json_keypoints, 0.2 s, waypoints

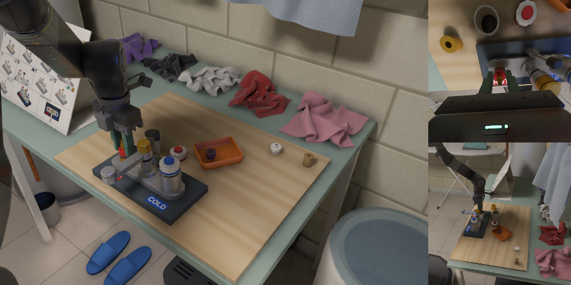R 479 316 84, 0 0 -100, 7 -100 0, 28. Base. Camera 119 -284 619, 59 52 -61, 66 -75 1
{"arm": {"points": [478.0, 316.5, 204.1, 476.9, 340.2, 84.1, 480.2, 292.4, 84.2]}, "base": [0.0, 0.0, 0.000]}

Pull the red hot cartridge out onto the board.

{"arm": {"points": [477.7, 316.5, 204.9, 476.9, 335.5, 84.9, 479.5, 297.2, 85.0]}, "base": [0.2, 0.2, 0.000]}
